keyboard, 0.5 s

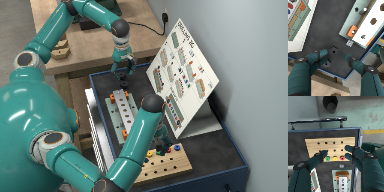R 13 1181 963, 0 100 1, -96 1 -28, 43, tips 0 -31 146, 12 30 147, -12 30 147. L -107 1224 1433, 1 100 0, -76 0 -65, 42, tips 0 30 146, 12 -29 147, -12 -29 147. Base. Camera 1313, -1 69 73, 100 2 0

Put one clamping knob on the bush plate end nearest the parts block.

L> a1 f34 w12 q5
